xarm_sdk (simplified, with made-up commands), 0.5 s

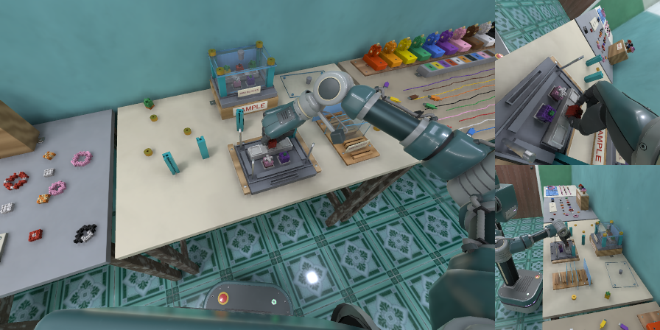R 521 -47 68, 28 11 -95, -36 93 1, 9, tips 15 30 124, 16 64 125, 7 45 62, -10 43 55, -22 41 51. Base. Head 3 57. Camera 124 1 544, 54 3 -84, 6 -100 0
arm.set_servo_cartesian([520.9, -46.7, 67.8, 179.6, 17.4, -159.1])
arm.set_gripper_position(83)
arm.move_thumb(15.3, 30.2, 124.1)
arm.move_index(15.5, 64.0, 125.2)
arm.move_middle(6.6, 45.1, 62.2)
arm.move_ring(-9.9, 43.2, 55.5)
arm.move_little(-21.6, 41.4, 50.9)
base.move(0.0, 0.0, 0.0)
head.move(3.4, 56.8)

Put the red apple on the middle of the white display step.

arm.set_servo_cartesian([521.6, -45.9, 57.4, 179.6, 17.4, -159.1])
arm.set_gripper_position(0)
arm.move_thumb(16.2, 41.9, 120.2)
arm.move_index(17.2, 52.1, 121.7)
arm.move_ring(-10.1, 43.5, 55.2)
arm.move_little(-21.1, 40.9, 51.0)
